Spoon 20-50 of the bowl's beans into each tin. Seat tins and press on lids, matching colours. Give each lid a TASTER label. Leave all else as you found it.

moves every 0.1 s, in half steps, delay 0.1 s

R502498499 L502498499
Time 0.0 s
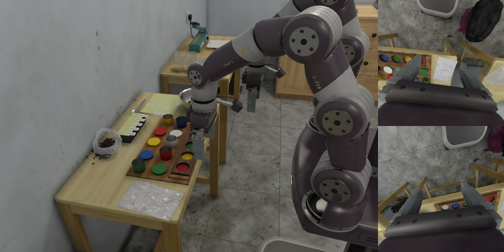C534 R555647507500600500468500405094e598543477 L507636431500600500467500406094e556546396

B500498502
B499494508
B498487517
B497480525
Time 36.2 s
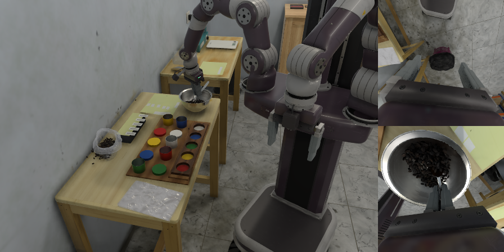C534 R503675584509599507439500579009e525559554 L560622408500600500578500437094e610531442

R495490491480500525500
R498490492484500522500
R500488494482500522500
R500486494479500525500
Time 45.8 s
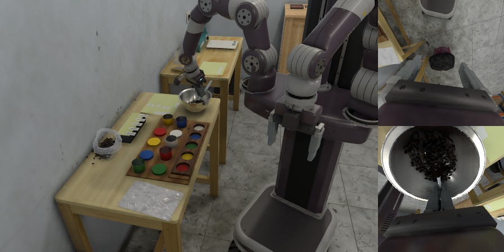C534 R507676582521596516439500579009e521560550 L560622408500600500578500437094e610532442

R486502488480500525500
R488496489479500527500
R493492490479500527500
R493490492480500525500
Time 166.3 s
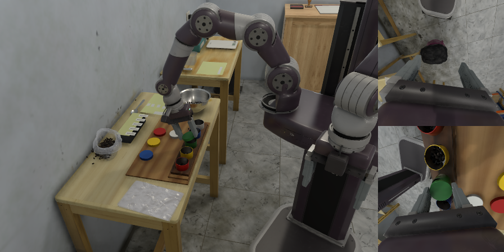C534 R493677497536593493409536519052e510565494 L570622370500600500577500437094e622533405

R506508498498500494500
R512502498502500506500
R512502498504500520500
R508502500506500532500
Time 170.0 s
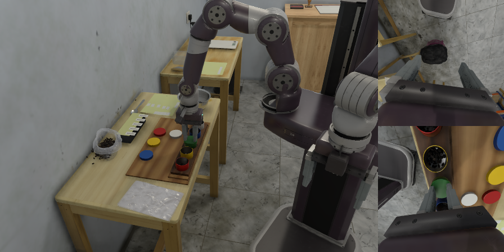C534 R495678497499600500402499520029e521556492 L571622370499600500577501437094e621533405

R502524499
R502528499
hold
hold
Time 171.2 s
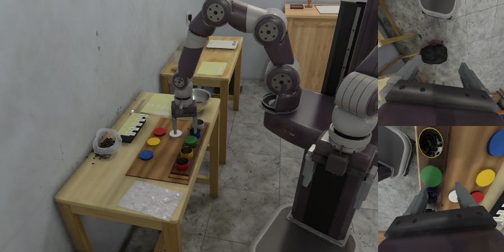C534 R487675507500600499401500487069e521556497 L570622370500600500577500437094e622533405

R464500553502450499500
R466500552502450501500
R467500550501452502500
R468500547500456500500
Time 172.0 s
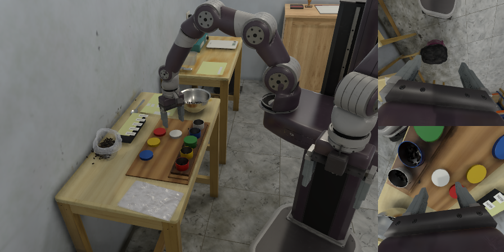C534 R477675522500600500419500441069e516562506 L571622370500600500577500437094e622533405

hold
hold
R508514493
R512530486
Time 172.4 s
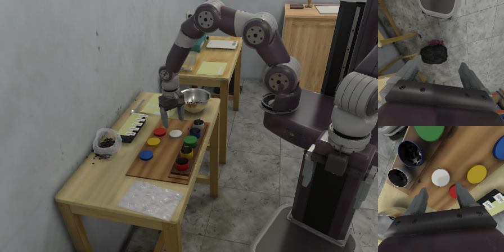C534 R477677522500600500419500441069e516563505 L570622370500600500577500437094e622533405

R510540486
R508542491
R505540496
R501534498
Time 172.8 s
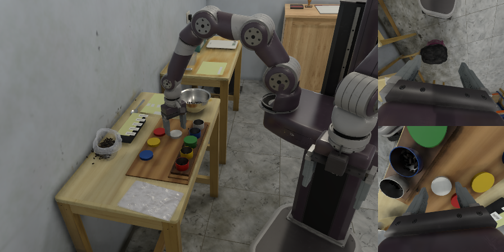C534 R479686520500600500419500441069e513569506 L570622370500600500577500437094e622533405

R502520499
hold
R502498499
hold
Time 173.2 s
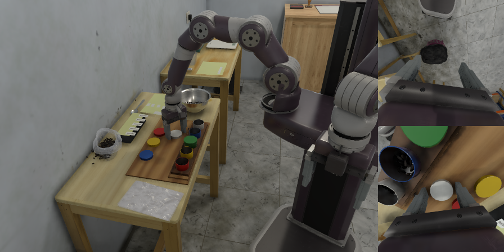C534 R479689520500600500419500441069e512571506 L571622370500600500577500437094e622533405

R500498500500500500460
R500498500500500500460
R502498499500500500460
R502498499500500500490
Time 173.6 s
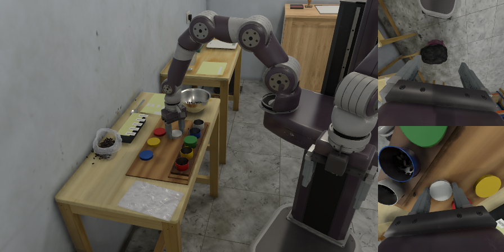C534 R479689520500600500419500441053e512571506 L570622370500600500577500437094e622533405

R502498501500500500490
R502498501500500500490
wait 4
R502472499
R504444501501502502500
R514430504500512500500
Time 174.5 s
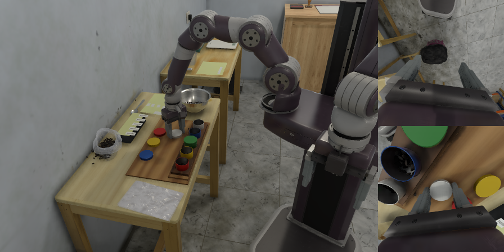C534 R479683520500600500419500441053e514566505 L570622370500600500577500437094e622533405

R524432509499526498500
R532454517498538499500
R538478522500546500500
R542494523500550500500
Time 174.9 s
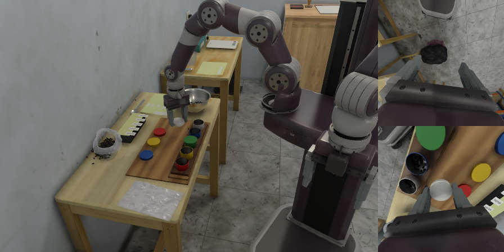C534 R485673523500600500406500465053e521558506 L571622370500600500577500437094e622533405

R542498523500550500500
R542498523500550500500
R542498523501548498500
R542500521502548499500
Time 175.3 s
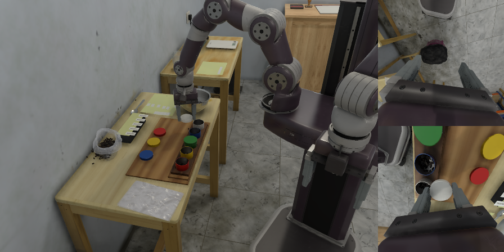C534 R493673528500600499400500497053e526556509 L571622370500600500577500437094e622533405

R544500520500550500500
R542500523500550500500
R542500523500548500500
R542500521499548498500
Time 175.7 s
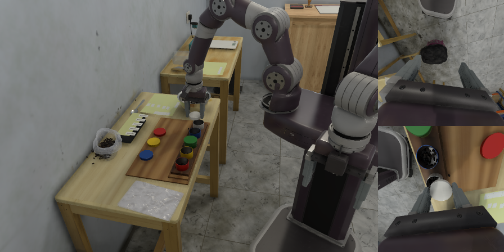C534 R503674533499600500408500539053e530555513 L571622370500600500577500437094e622533405

R539498519499546498500
R524498511502528499500
R509498503
hold
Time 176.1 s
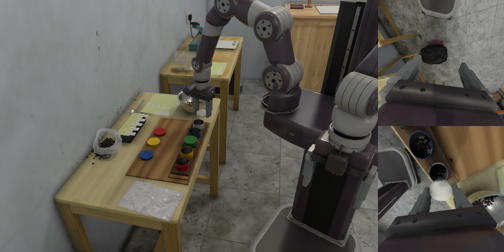C534 R508674536500600500418500558053e533554515 L571622371500600500577500437094e622533405

R502498499500500500500
hold
hold
R493502492493500490500
R484506482485500479500
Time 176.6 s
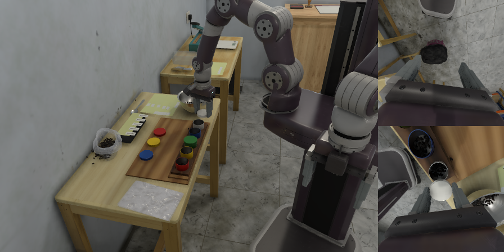C534 R508674535503600498419504558052e532555515 L571622370500600500577500437094e622533405

R479508479482500474500
R480506481482500474500
R481506481482500476500
R483506480483500478500
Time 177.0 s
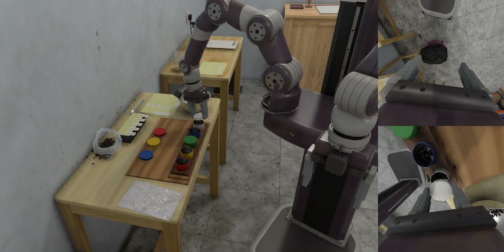C534 R503675532520597486421525556052e522563517 L570622371500600500577500437094e622533405

R490508488486500481500
R497510497490500486500
R505508496
R510504493504500505500e500488500 Le500502500
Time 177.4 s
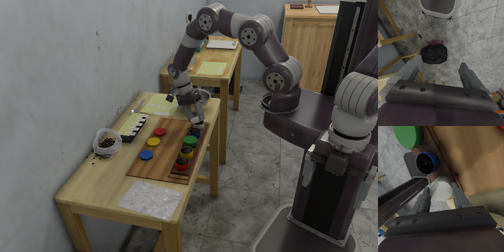C534 R502678529533592477425540553052e518569519 L570622370500600500577500437094e622533405

R510502493512500517500
R507504496518500526500
R504506499521500529500
R504506499521500529500
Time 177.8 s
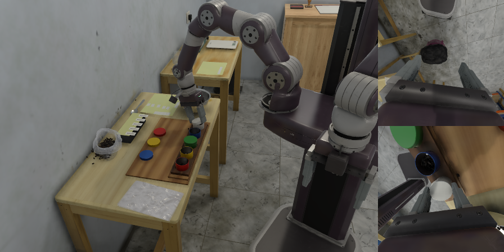C534 R503679528517598489420520557052e522562516 L571622370500600500577500437094e622533405

R504506499519500528500
R502506499515500523500
R502504499508500512500
hold
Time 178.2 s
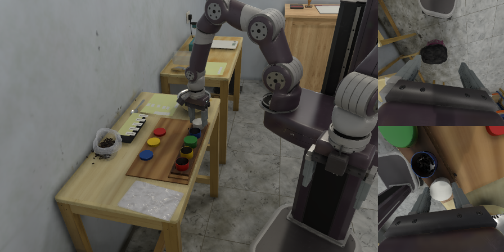C534 R503680528501600500419501558052e526558513 L571622370500600500577500437094e621533405

R502502499500500500500
hold
hold
R502502499500500500510
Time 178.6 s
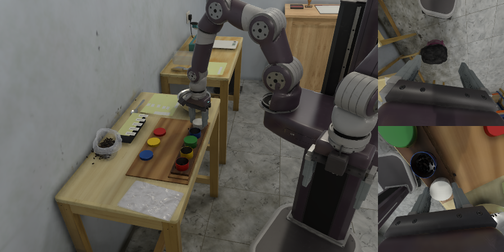C534 R503680528500600500418500558052e526558513 L571622370500600500577500437094e621533405

hold
hold
hold
R502494499
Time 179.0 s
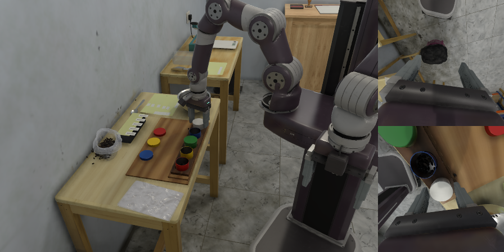C534 R503681528500600500418500558062e526559513 L570622371500600500577500437094e622533405

R502482499
R502468499
R503472497
R502486499500500500466
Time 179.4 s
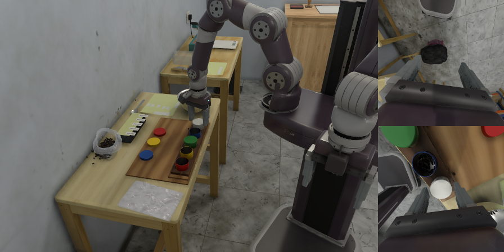C534 R504676528500600500419500558062e528555512 L571622370500600500577500437094e622533405

R500502500
R500510500
R502518499
R502520499
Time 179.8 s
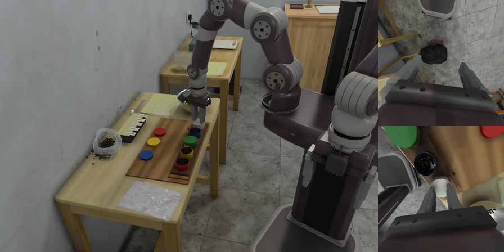C534 R503678528500600500418500558028e527556512 L570622371500600500577500437094e621533405

R504524499
R504530499
hold
hold
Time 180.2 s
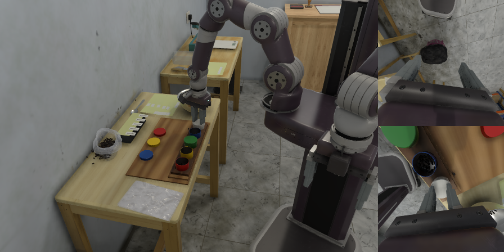C534 R503678528499600501418499558028e526557513 L571623370499600500577501437094e621533404

hold
R504514499
R501498498
R491484499
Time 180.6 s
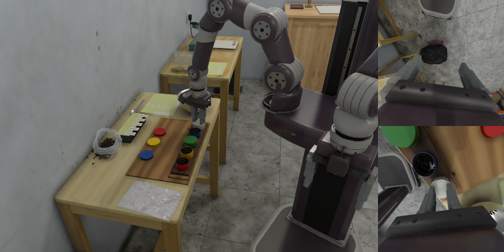C534 R503678528500600500419500558029e527557512 L571623370500600500577500437094e621534405

R475472499500500500540
R448476499500498500500
R424492498
R414500499
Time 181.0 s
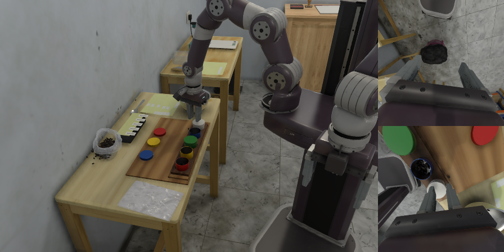C534 R492674528500600500418500557028e523557510 L571622370500600500577500437094e622533405

R412500500
R412500500501498502500
R414500499
R420500499499498502500
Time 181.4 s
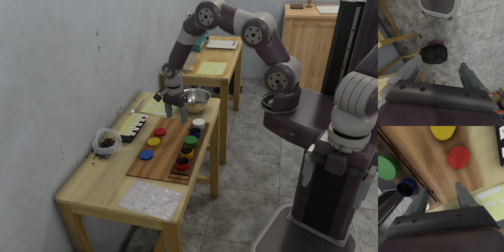C534 R475675528501600500418500557069e514564509 L570622370500600500577500437094e622533405

R432500498
R458500500
R485498500
hold
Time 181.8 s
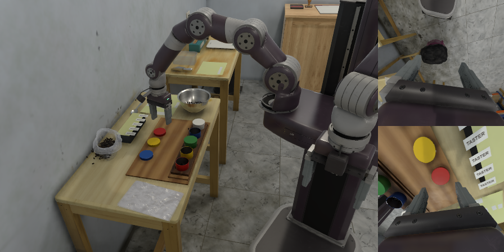C534 R463676528501600499417501556069e509569508 L570622370500600500577500437094e622533405

hold
hold
hold
R498514492
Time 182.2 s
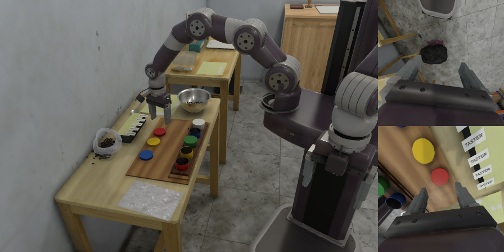C534 R463676528500600500417500556069e509569508 L570622370500600500577500437094e622533405

R495528483
R495538483
R496542489
R498542494
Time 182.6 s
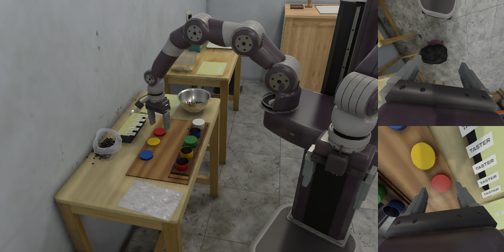C534 R461683525500600500417500556069e506575508 L570622370500600500577500437094e622533405

R499534498
R502520499
hold
hold
